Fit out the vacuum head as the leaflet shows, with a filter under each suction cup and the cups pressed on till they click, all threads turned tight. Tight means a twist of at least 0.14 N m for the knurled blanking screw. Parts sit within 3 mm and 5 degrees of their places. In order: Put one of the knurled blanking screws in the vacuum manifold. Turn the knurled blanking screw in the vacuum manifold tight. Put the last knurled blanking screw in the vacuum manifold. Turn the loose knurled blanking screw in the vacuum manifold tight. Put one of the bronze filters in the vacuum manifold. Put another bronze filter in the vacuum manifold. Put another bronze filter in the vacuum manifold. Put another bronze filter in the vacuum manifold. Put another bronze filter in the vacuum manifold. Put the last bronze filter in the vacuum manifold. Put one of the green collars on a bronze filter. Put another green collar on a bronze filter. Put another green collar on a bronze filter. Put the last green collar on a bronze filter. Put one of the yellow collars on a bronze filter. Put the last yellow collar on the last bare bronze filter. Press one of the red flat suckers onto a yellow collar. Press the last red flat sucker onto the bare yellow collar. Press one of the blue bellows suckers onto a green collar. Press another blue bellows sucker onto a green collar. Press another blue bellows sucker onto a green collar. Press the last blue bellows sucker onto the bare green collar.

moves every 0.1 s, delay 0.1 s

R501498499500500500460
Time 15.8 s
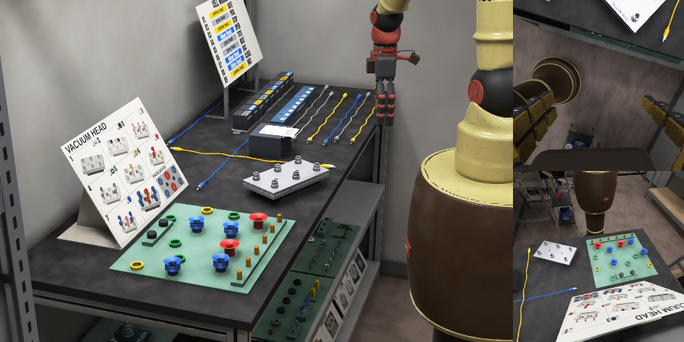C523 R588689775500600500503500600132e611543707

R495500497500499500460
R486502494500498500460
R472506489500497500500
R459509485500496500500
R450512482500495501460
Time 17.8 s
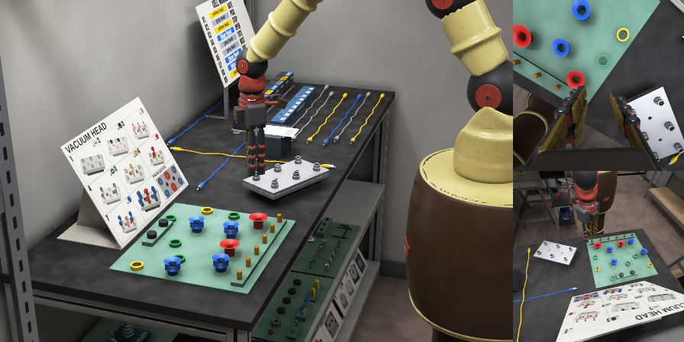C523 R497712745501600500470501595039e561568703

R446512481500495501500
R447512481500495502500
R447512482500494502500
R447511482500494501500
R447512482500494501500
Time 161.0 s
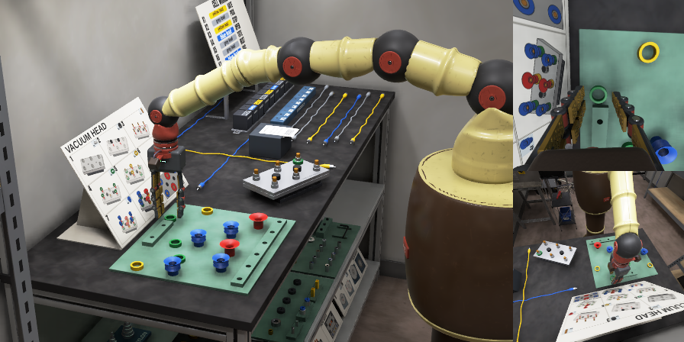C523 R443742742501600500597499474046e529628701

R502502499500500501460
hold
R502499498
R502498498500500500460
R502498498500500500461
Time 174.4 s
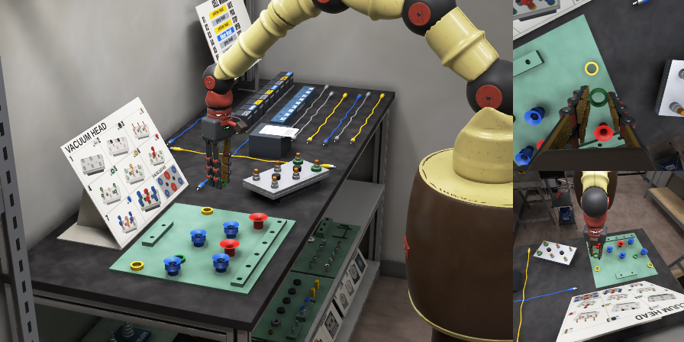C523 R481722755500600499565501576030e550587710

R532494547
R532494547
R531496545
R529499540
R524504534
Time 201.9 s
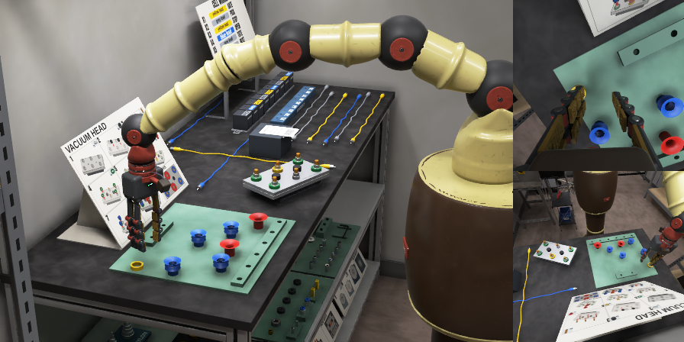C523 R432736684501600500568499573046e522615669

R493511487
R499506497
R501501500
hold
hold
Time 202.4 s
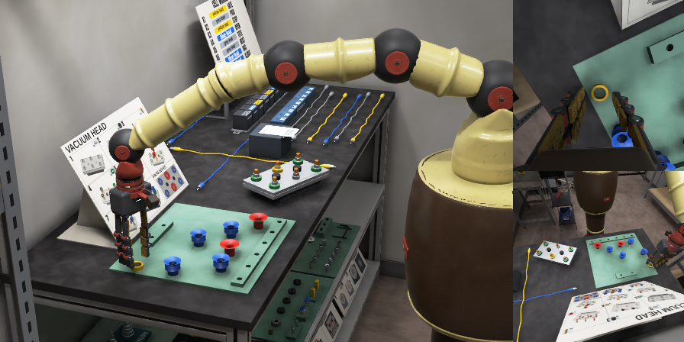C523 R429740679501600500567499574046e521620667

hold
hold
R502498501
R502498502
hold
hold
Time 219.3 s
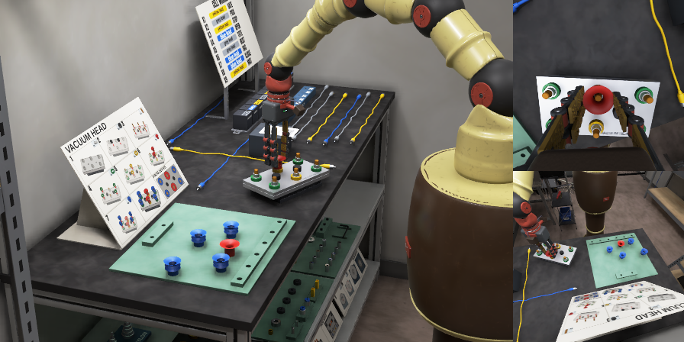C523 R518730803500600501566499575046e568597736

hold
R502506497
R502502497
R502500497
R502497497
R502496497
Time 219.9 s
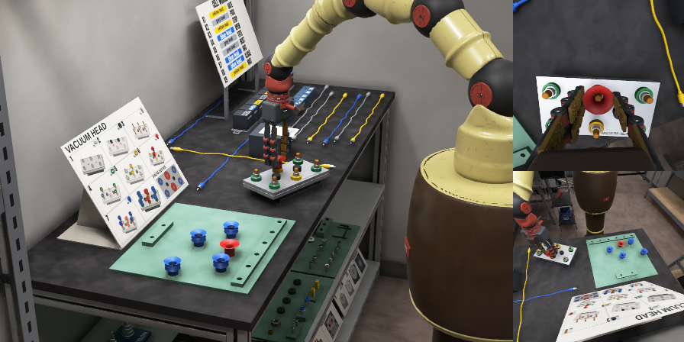C523 R518730803500600501566499575046e568596736

R502494497
hold
hold
R502496497499500501514
R502498497
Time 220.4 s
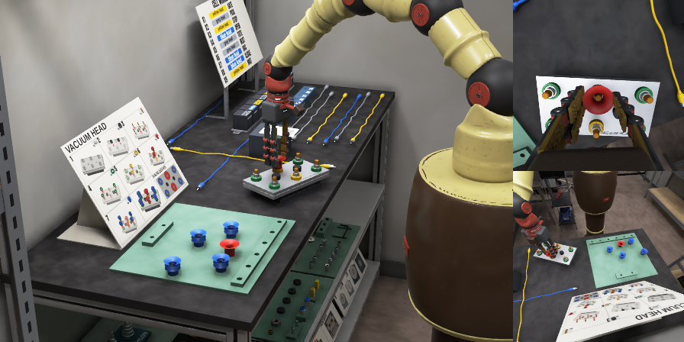C523 R518730803501600501566499575046e568595735

hold
hold
R500498500499500500500
hold
hold
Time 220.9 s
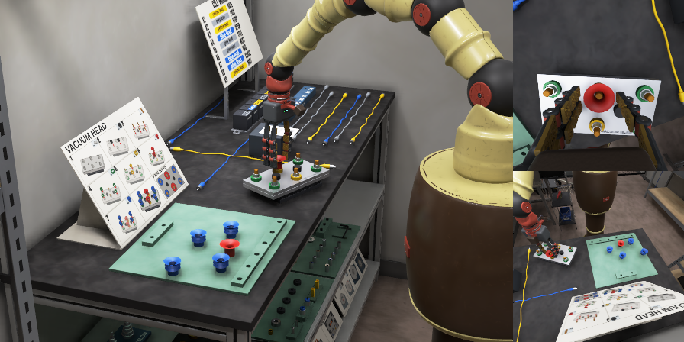C523 R518729803500600500566500575060e568596735

hold
hold
hold
hold
R502488499
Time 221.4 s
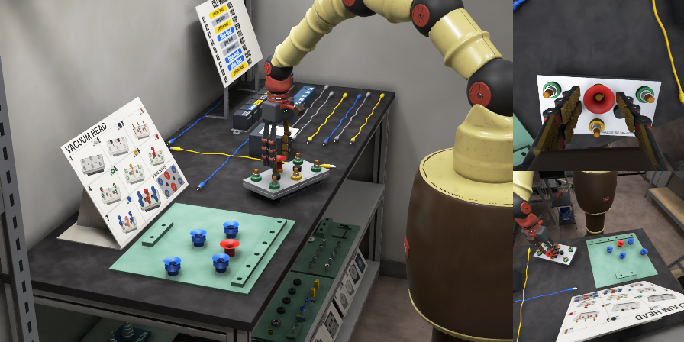C523 R518730803500600500566500575060e568596736

R501479497
R497473488
R494476474500500500503
R489483459500501500500
R485491448500502500500
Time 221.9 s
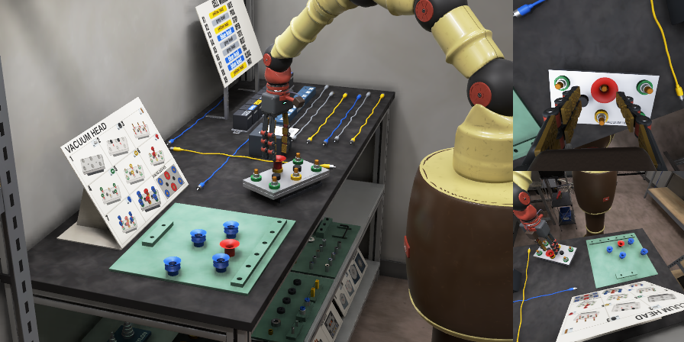C523 R516720797500600500566500575060e568585729

R484500442500503500500
R483502442
R484504442499502500500
R484504443499502500500
R484504443499503500500
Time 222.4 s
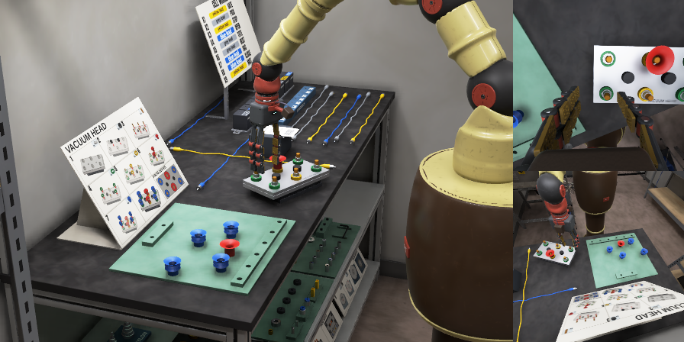C523 R507721768500600501569499572063e562577715

R484505442
R484504442499502500500
R484505442499502500500
R484504443499503500500
R484505443
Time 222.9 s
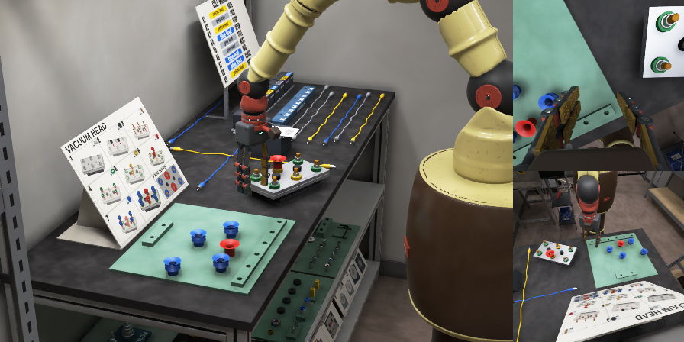C523 R499725739500600501572499569063e555574700

R484504443499502500500
R484504442499502501500
R484505442500502501500
R485506443500502500500
R485508448499502500500
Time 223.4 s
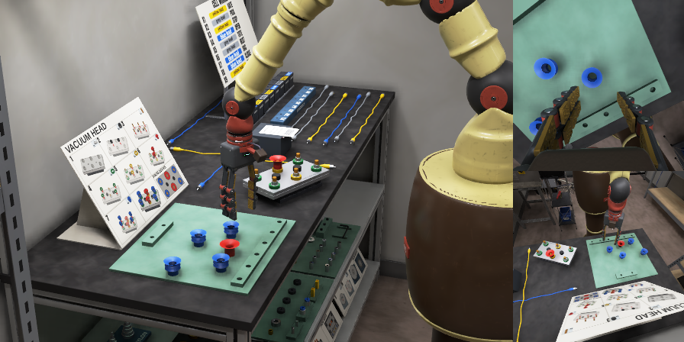C523 R491728713500600501575499566063e550574687

R488511456499502500500
R493513472
R497512486
R500507496499500501500
R501501499
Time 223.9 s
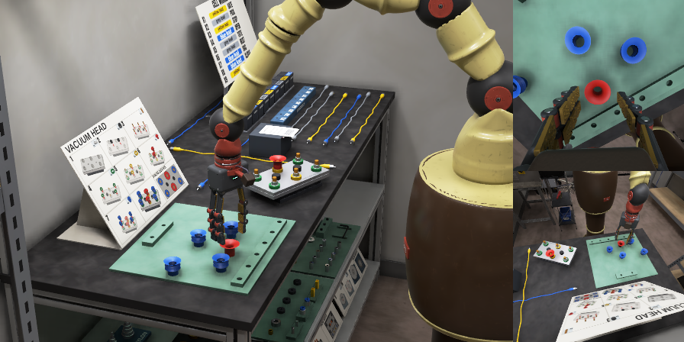C523 R485734694501600501576499564063e544579677

hold
hold
hold
hold
R501499501
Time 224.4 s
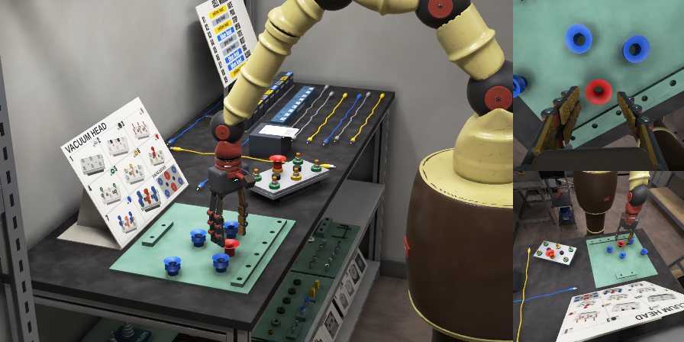C523 R485734694500600500576500564063e544579677

R501499501
hold
hold
R500504500
R500509501
R500512501
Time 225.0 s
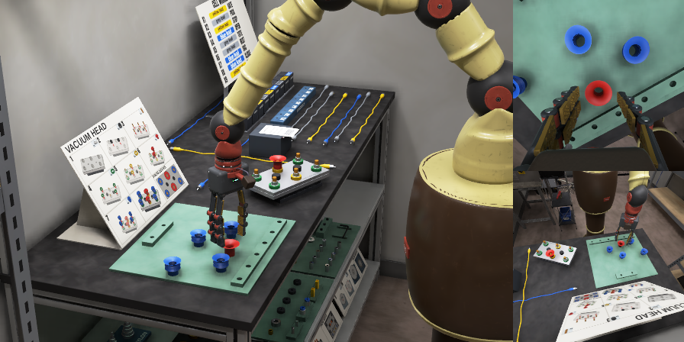C523 R485736694501600500576500564063e543581678

R500510500500500500460
R501508499500500500460
R502506499500500501460
hold
hold
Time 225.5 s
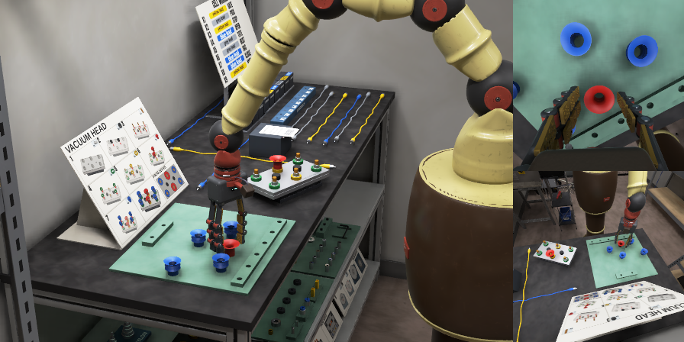C523 R485741694500600500576500564061e541584678

R501498500500500500460
R501499500500500500460
R501499500500500500490
R501499500500500500490
R501499500500500500490
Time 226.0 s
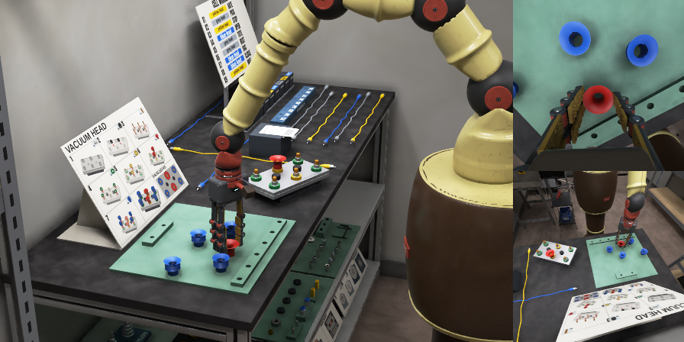C523 R485741694500600500576500564047e541584679

hold
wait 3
R501489500
R502479502
R505465509
R511459518
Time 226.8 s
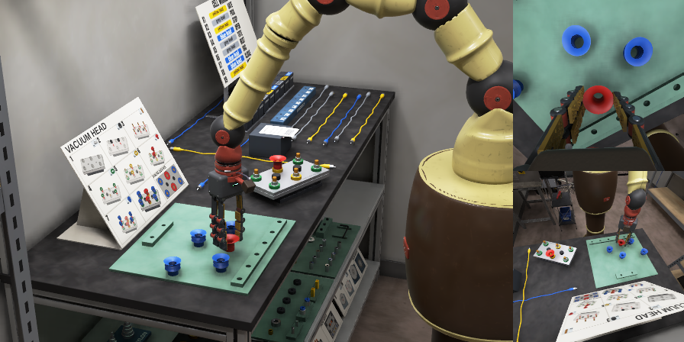C523 R485736695500600500576500564047e543581678

R516461531
R521471541
R524482548
R524489550
R525494551
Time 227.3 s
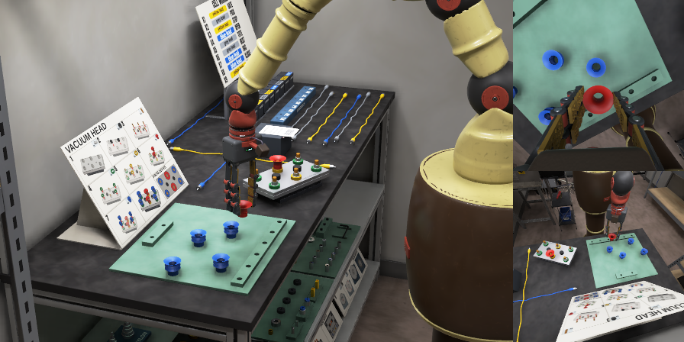C523 R495721716500600499576501564047e555569689

R526495550
R526494550
R526494549
R526494550
R526494550
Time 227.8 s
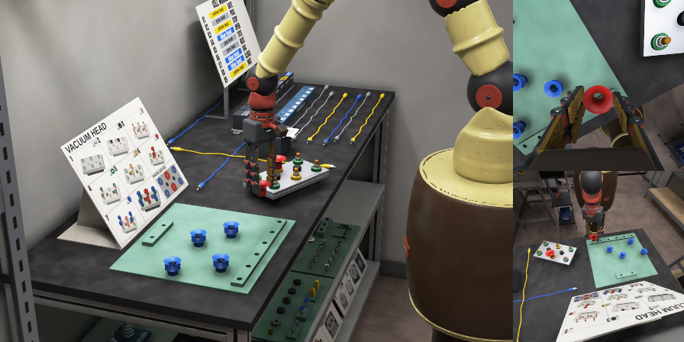C523 R508719742500600499576501564047e563569703

R525494550
R525494549
R526494549
R526494550
R526495550
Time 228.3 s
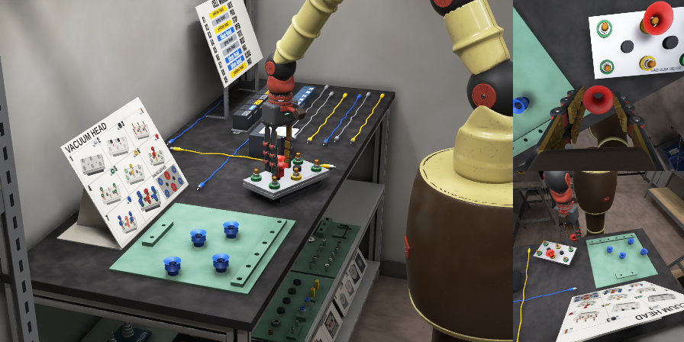C523 R521717768500600499576501564047e570571716

R524496549
R523501543
R519504536
R513507523
R506509510
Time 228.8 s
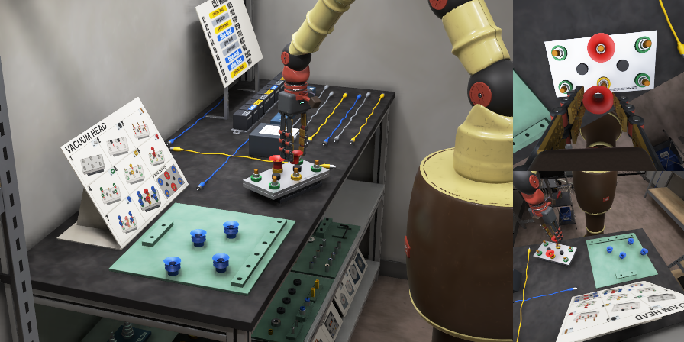C523 R531719789500600499577501564047e576577727

R502507501
R501505499
hold
R501500499
hold
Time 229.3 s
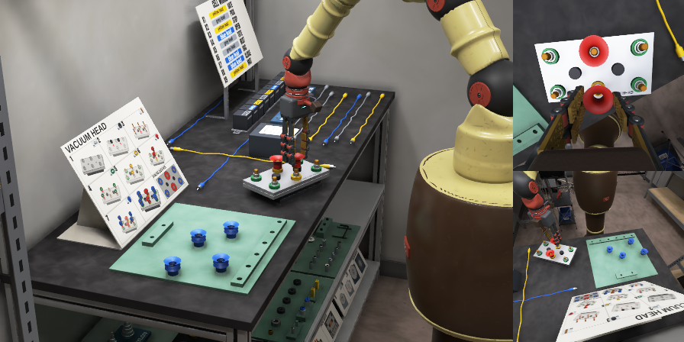C523 R531722790500600500576500564047e575579728

hold
hold
hold
R501497498
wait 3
R502501498
